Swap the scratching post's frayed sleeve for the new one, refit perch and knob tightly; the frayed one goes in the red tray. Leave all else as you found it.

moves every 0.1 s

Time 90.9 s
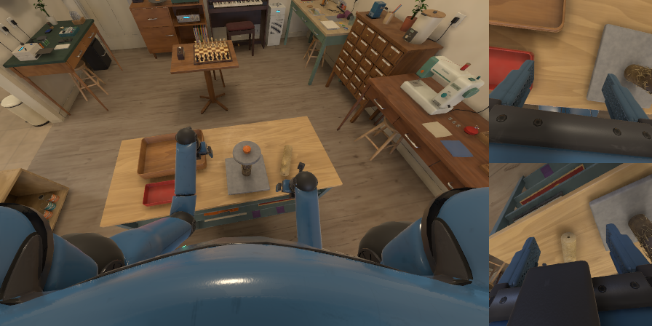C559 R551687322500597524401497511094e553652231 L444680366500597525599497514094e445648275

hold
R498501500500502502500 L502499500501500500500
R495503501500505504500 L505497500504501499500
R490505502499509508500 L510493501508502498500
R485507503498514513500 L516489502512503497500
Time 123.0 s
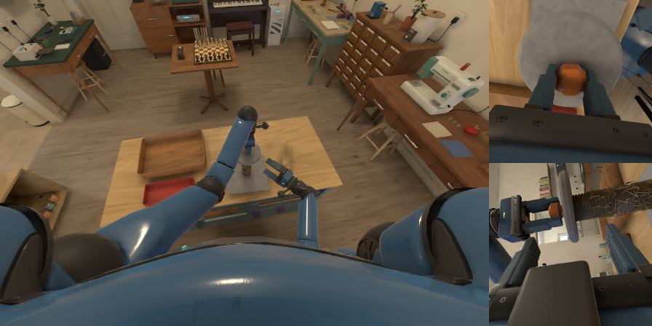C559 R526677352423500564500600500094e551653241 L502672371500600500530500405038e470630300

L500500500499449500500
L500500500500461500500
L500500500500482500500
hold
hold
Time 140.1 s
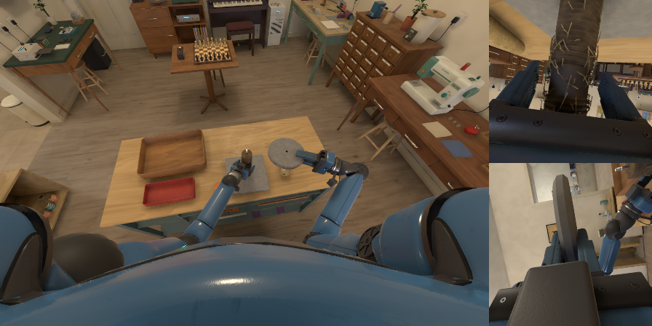C559 R551639341406500533500600500022e560652258 L502708371534557575409500541082e451652257

L501500502
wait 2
L500499500500500500460
L500499500500500500460
L500500500500500500460
hold
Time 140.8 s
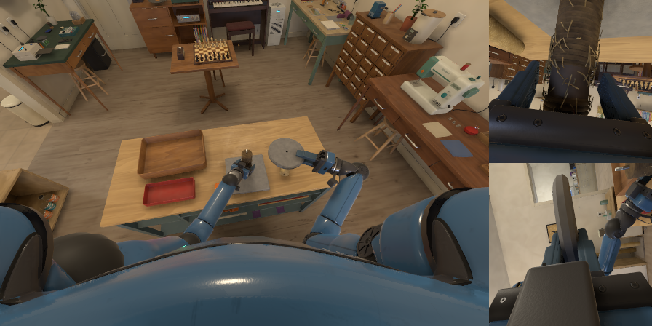C559 R551639341406500533500600500022e560652258 L503708372534557575409500541074e451652258

hold
L500499499500500500460
L500499499500500500490
L500499500500500500490
L500499500500500500490
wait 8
L500499499
hold
hold
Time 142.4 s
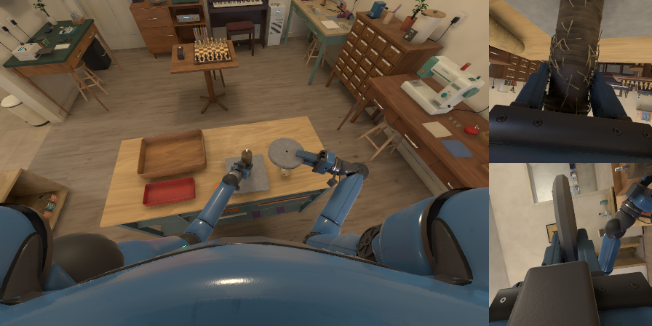C559 R551639341406500533500600500022e560652258 L503708372534557575409500541056e451652258

L500491499
L500482499
L500469500
L500458500
L500451499
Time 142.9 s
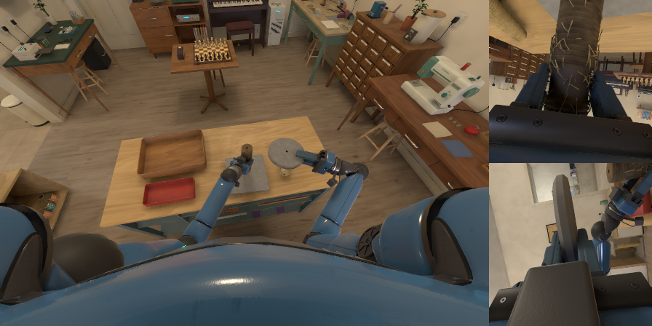C559 R551639341405500533500600500022e560652258 L503693372534558574409500541056e450652255

L500449499
L500448500
L500448500
L500447500
L500448500
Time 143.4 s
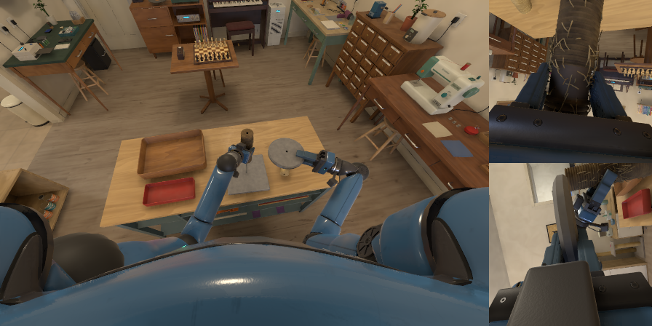C559 R551639341406500533500600500022e560652258 L503664372534558574409500541056e451652257

L500448500
L500449500
L500451500
L498455500
L491463498501500502500
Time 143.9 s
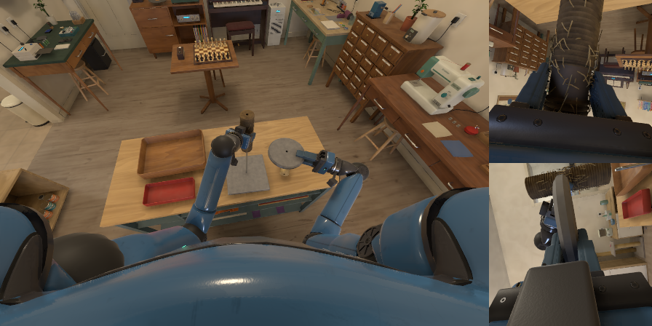C559 R551639341406500533500600500022e560652258 L502638371534558575409499541056e455650267

L481472495502500505500
L468485493503501510500
L458498490503501513500
L454510489503501515500
L454520489503502516500
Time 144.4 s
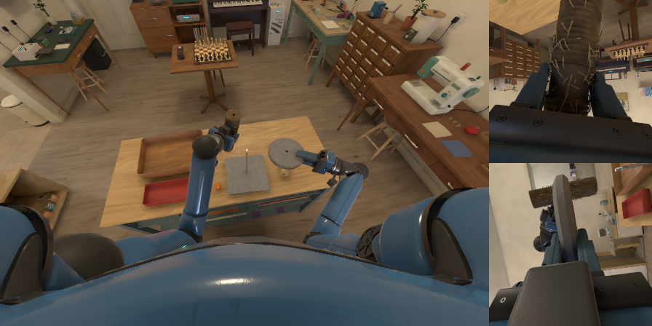C559 R551639341405500533500600500022e560652258 L482636367522560577413477543056e452651264

L457527490502502516500
L459531490501502516500
R500499500 L460533490500502516500
L461534489498501516500
L461534489497501516500
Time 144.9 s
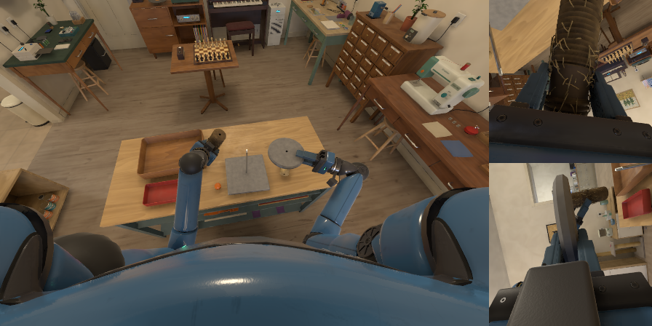C559 R551639342406500533500600500022e560652258 L459654361506565576426452547056e446653248

L460534489495502516500
L459533488493502516500
L459532488492502517500
L459532488491502517500
L459532488489502516500
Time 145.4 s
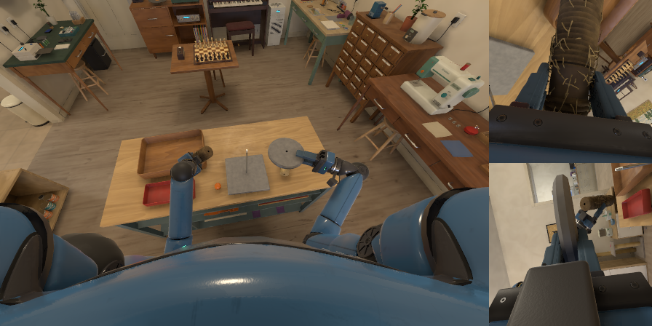C559 R551639342406500533500600500022e560652258 L436673355487575565446440558056e445653240

L458532487487502516500
L457531487486502516500
L457530487484502516500
L458529486483502516500
L458529485482502516500
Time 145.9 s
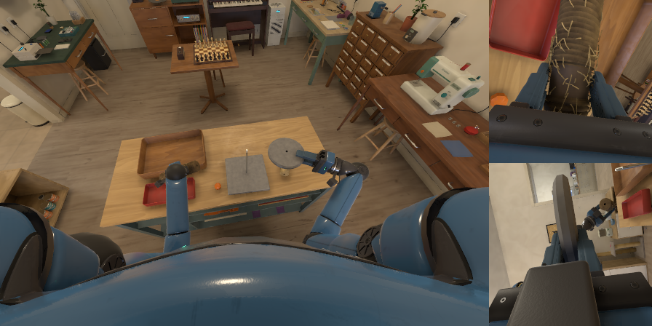C559 R551639342406500533500600500022e560652258 L412691348465584542467447578056e445653244

L458528486481502515500
L459528486480502515500
L460527486480502514500
L464526488482501512500
L470524490484501510500
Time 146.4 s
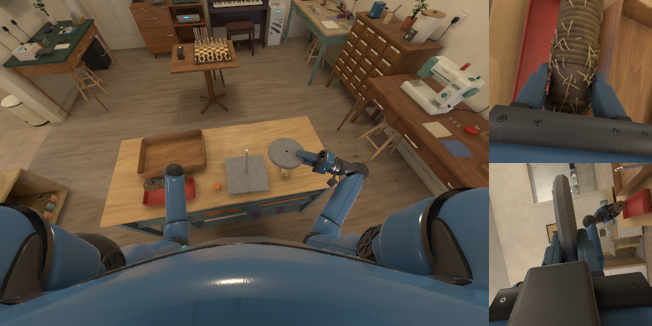C559 R551639342406500533500600500022e560652258 L391707340445583513481472594056e443653254

L480518493489501507500
L489511496494500504500
L496505498498500502500
hold
hold
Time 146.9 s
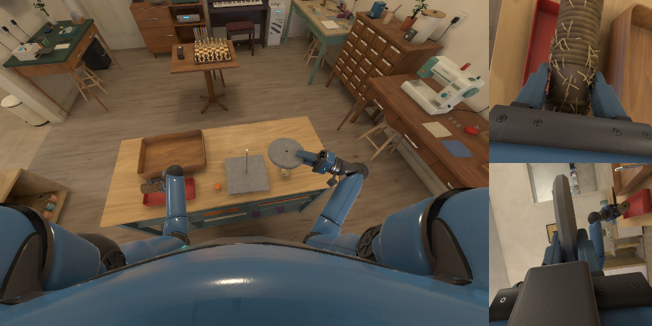C559 R551639342406500533500600500022e560652258 L386712339441580507483479596056e441652258

hold
L500504501
L500511502
L500519502
L500526502
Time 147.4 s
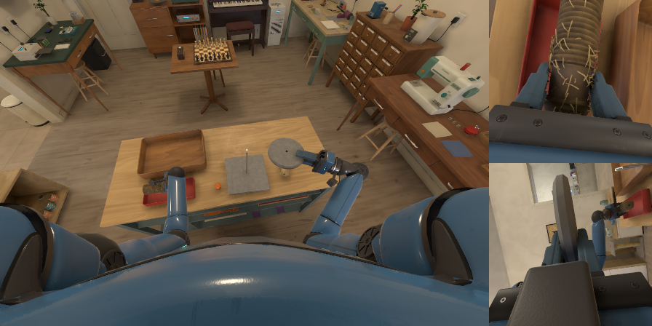C559 R551639342406500533500600500022e560652258 L386719339441580506483479596056e441652260

L500529502
L501528501
L501523500
L501517500
L500510499
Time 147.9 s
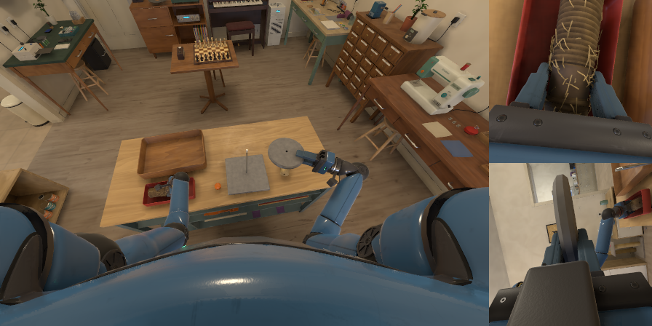C559 R551639341406500533500600500022e560652258 L386733340441580507483479596056e439650266

L500505500500500500513
L500502499
hold
hold
L501499500
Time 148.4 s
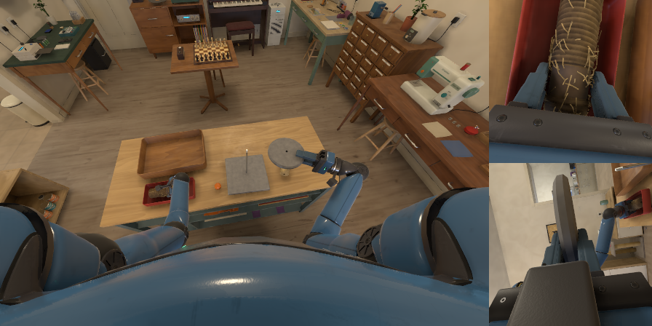C559 R551639342406500533500600500022e560652258 L386734340441580506483479596066e439650267

hold
hold
hold
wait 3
L500501499
hold
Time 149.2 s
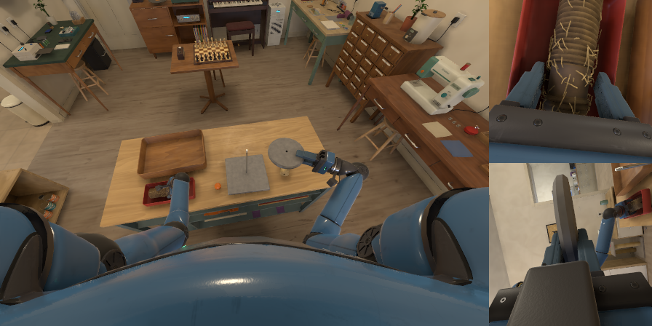C559 R551639342406500533500600500022e560652258 L386734340441580506483479596069e439650267

hold
hold
L501493499
L502486498
L504476495
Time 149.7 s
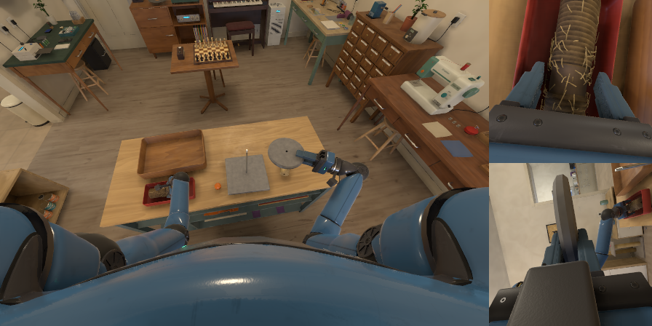C559 R551639341406500533500600500022e560652258 L387730339441580507483479596069e440651265

L505467494
L506464492
L505465493
L504473495
L502484497
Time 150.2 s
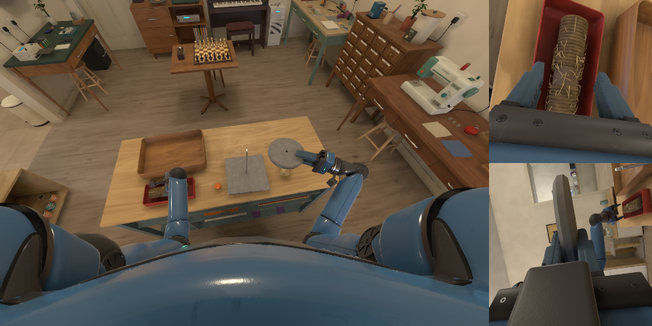C559 R551639342406500533500600500022e560652258 L390713336441580507483479596069e442653256

L500493498
L500497500
L500499500
hold
L500500500501500500500
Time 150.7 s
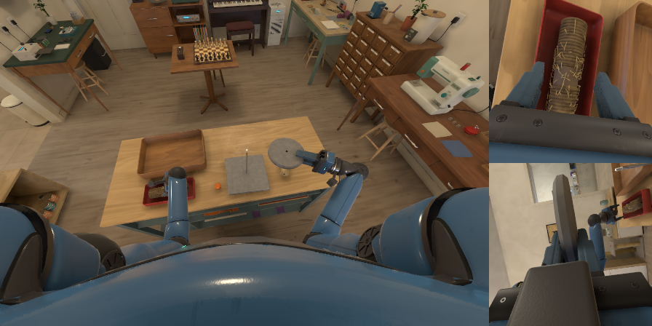C559 R551639342406500533500600500022e560652258 L390711336441580507483479596069e443653255

L500498501503501500500
L500497501506502499500
L500495502510504497500
L501492503515505495500
L501489504518506495500
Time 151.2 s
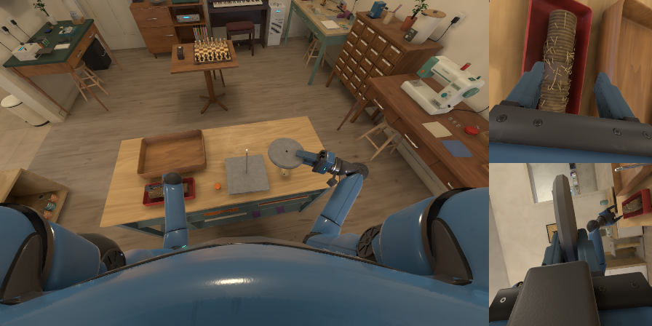C559 R551639342405500533500600500022e560652258 L390709337446580526487462592069e444653247

L502489504519506495500
L502488504519507495500
L502488504519507495500
L502489504518506495500
L502489504517505496500
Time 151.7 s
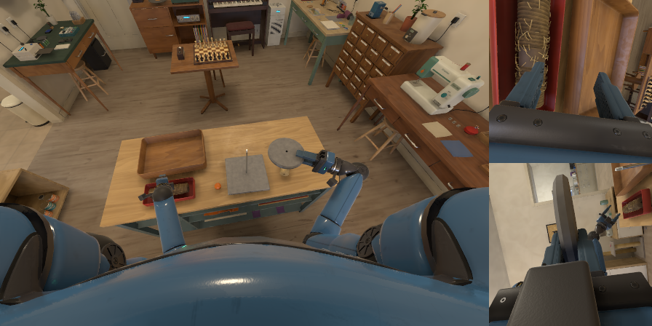C559 R551639342406500533500600500022e560652258 L391702340459570559492433574069e449653235

L501491503513504497500
L500495501508503498500
L500498500
hold
hold
B501499499
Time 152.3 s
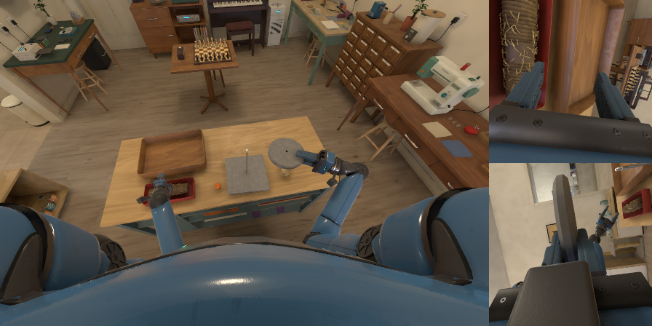C559 R551639342406500533500600500022e560652258 L391700340463564567493426567069e452652232

B504494493
B511483483
B519471472
B526462463
B529456456
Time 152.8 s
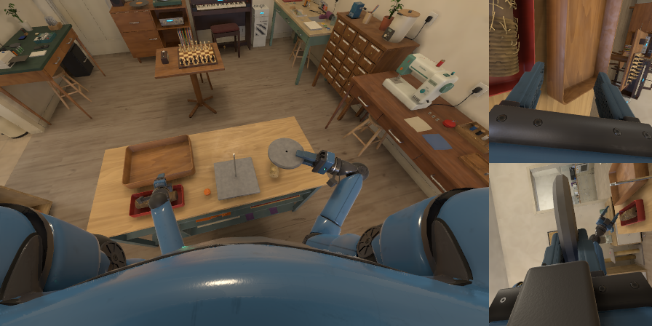C559 R551638342406501533501600500022e562653260 L392701341463564567492426567069e454652233

B531452452
B530453454
B527458458
B522466465
B516476475
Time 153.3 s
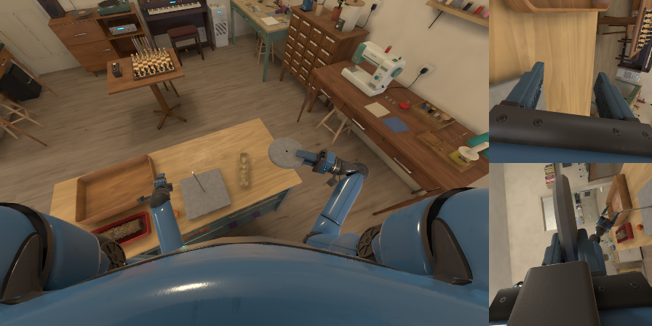C559 R550639341405500533500600500022e559652257 L390700340462564567493426567069e450652231

B508488487
hold
hold
hold
hold
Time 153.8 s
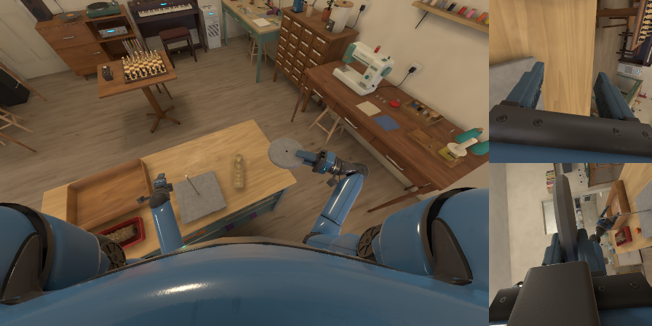C559 R551638342406500533500600500022e561652259 L392700341463564567492426567069e453652232

hold
hold
hold
hold
hold
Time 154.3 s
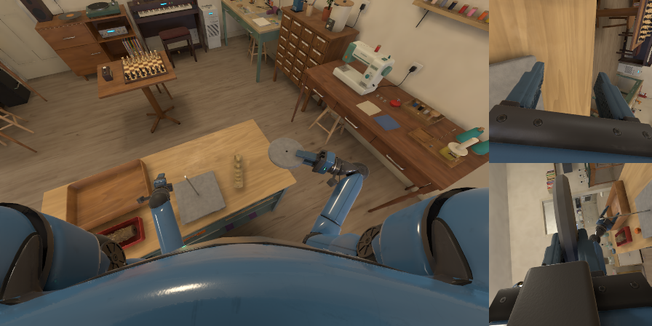C559 R550639341405500533500600500022e560652258 L391700340462564567493426567069e451652231

L503494500500502501500
L509486502500504502525
L517476503500506504500
L524467505499508506500
L527461505499510507500
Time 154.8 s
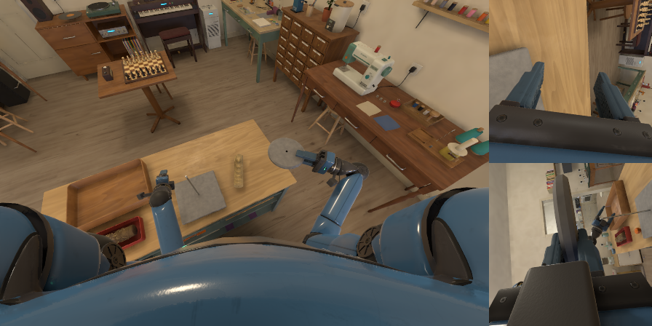C559 R550639342406500533500600500022e560652258 L398690342465563569503427568073e452652228

L528459506500511508500
L529459506500511508500
L529459506500511508500
L530460506499512508500
L532461507499512509500
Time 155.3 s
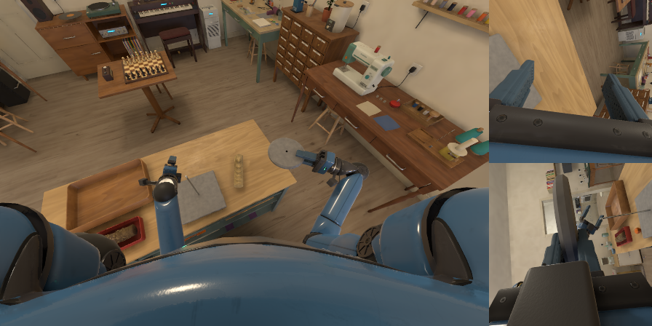C559 R551639342406500533500600500022e560652258 L415668345471558576529430565094e450651225

L535464508499513511500
L539469508498514512500
L543477508496515512500
L545486508495516513500
L546498508494517514500
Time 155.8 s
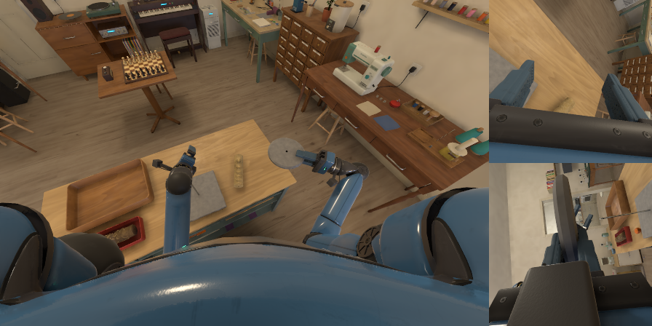C559 R551639342406500533500600500022e560652258 L437653349478557579561444557094e444652230

L546510508493517514500
L544521507492517513500
L540529506492516512500
L536536505492514510500
L532540505492513508500
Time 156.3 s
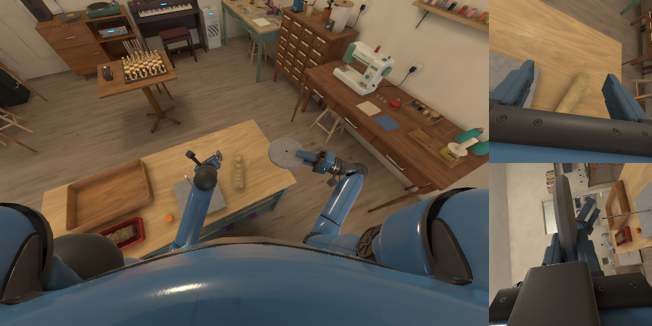C559 R551639342406500533500600500022e560652258 L460665353487564576586470541094e442653237

L529542504492512508500
L527543503493512507500
L527544502493512506500
L526544502492511506500
L526544503492512506500
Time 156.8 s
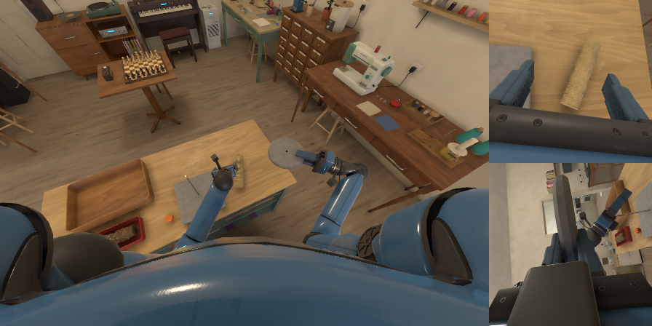C559 R551639342406500533500600500022e560652258 L476690355493573568597488523094e445653244

L526543503492512506500
L525541502492512505500
L522536502493511504500
L516527501495508503500
L510517500497505502500
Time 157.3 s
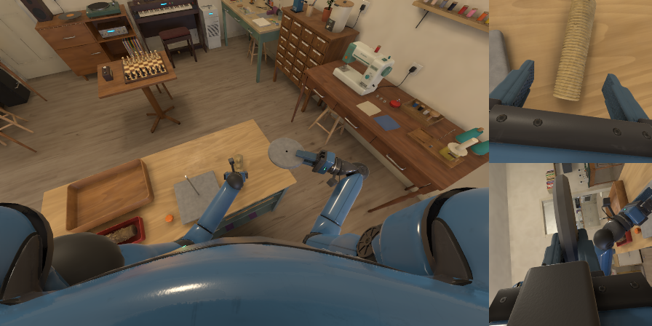C559 R551639341406500533500600500022e560652258 L488711356498581558600499504094e450653253

L505508499
hold
L500499500
hold
hold
L500500500500501500500
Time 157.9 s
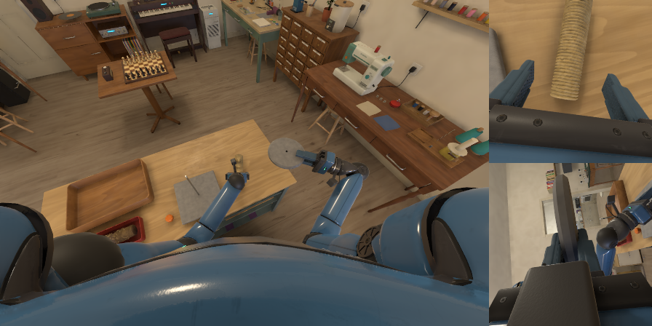C559 R551639342406500533500600500022e560652258 L490713356499582557600500502094e451653254

L500501502500501500486
L499504505
L499510512
L500516520
L500520525
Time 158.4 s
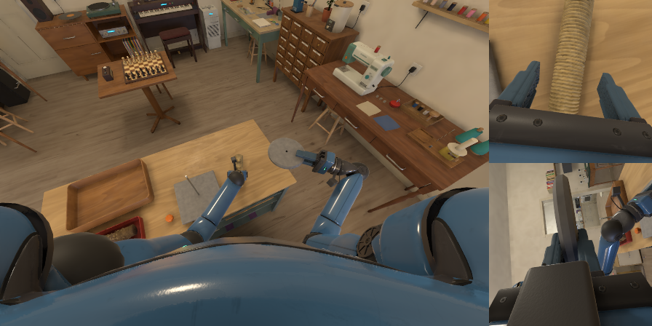C559 R551639342406500533500600500022e560652258 L490718364499582557600500501080e453652260

L500524525
L500525523
L499524518
L499522513
L500518508
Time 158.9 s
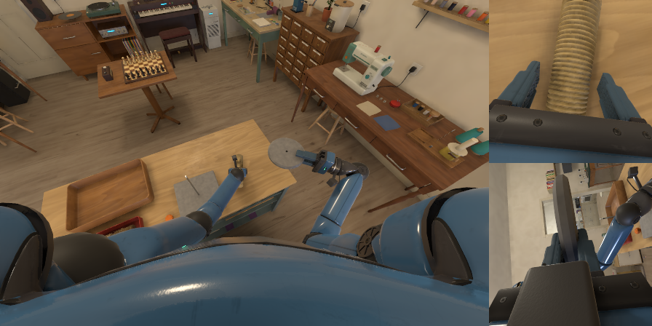C559 R551639342406500533500600500022e560652258 L489732374499582557600500501080e459647275

L500513505
L500508503
hold
L500500500
L500500499500500500460
L500500499500500500460
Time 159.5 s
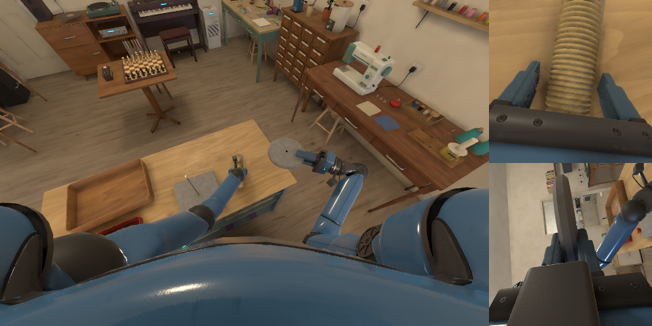C559 R551639342406500533500600500022e560652258 L489735375499582557600500501080e461644280

L500500499500500500460
hold
L500500500500500500460
L500500500500500500460
L500500500500500500490
L500500500500500500490
L500500500500500500490
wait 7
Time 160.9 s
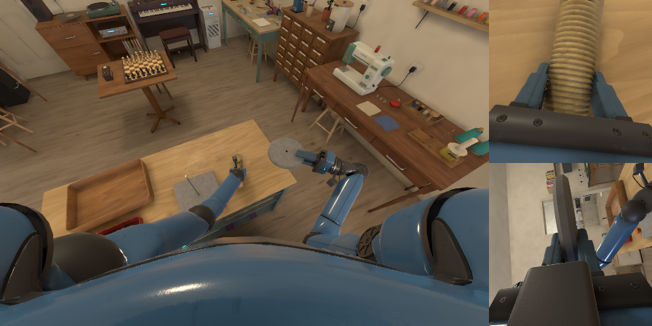C559 R551639342406500533500600500022e560652258 L489735375499582557600500501057e461644280

hold
hold
hold
L500500501
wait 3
L500494500
L500488500
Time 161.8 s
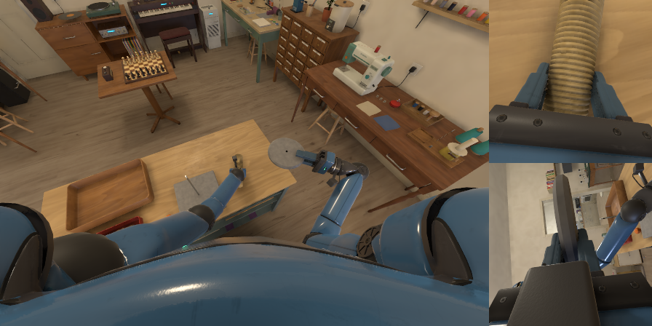C559 R551639342406500533500600500022e560652258 L489734375499582557600500501057e461645279

L501477500
L500468500
L500466499
L500468500
L500475500
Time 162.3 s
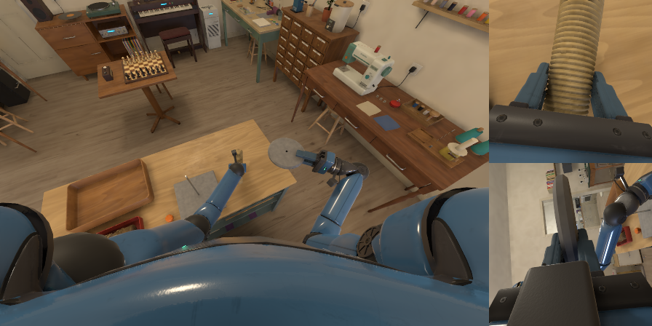C559 R551639342405500533500600500022e560652258 L489719375499582557600500501057e458648272

L500484500
L500493500
hold
L500499500
hold
hold
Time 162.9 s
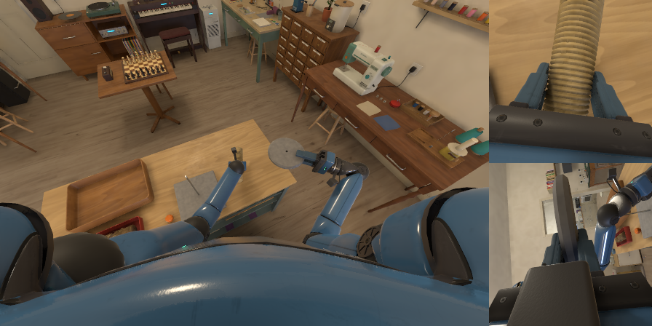C559 R551639342406500533500600500022e560652258 L489715375499582557600500501057e457648271

hold
L500491498501500499500
L500482497502501497500
L499471495503502496500
L498460493504502495500
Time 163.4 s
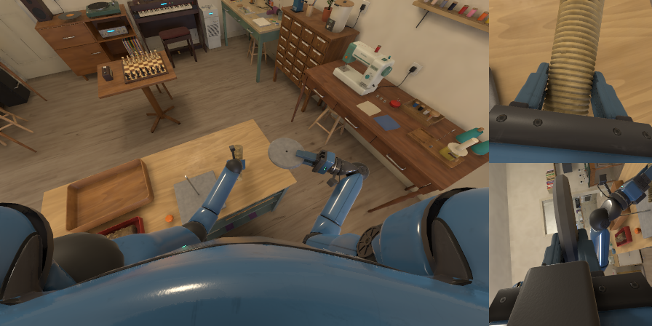C559 R551639341405500533500600500022e560652258 L489706373504580560600495499057e455650266

L498452491505501494500
L498449491505502494500
L498449491505502494500
L498449492506502493500
L498449492506502493500
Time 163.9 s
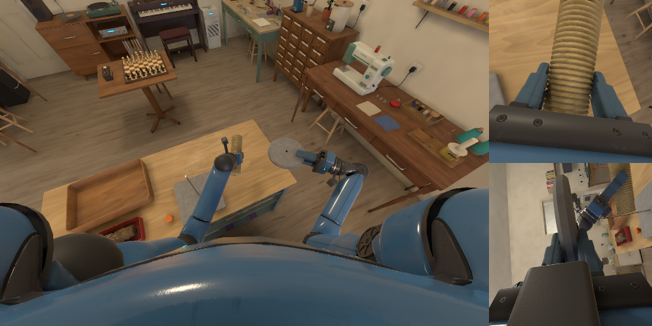C559 R551639342405500533500600500022e560652258 L488678369516572567598483494057e450652257

L498449491505502494500
L498451492505502494500
L498455492505502494500
L499466494504501496500
L499479497502500497500
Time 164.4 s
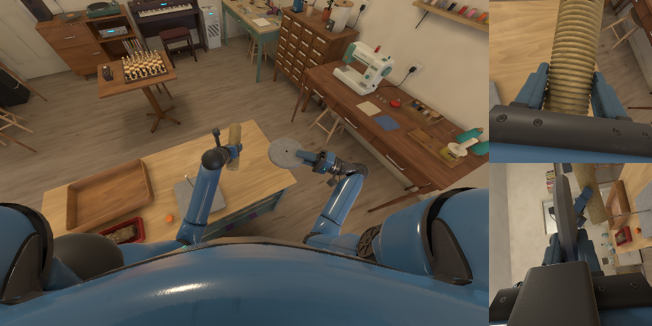C559 R551639342406500533500600500022e560652258 L487655365525565572596475490057e449653255

L500490499
L500496500
hold
hold
hold
B497504504
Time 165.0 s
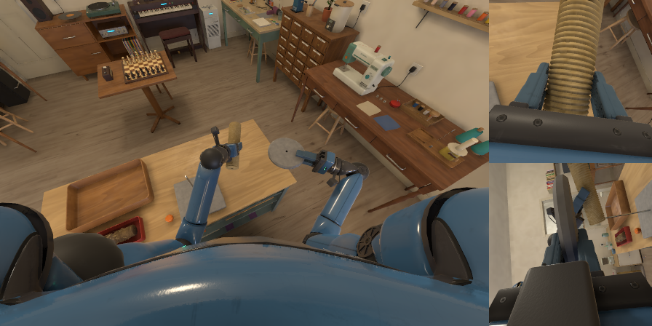C559 R551639342406500533500600500022e560652258 L487654365526565572596474490057e449653255

B490510511
B483517519
B477524526
B472529532
B468533536
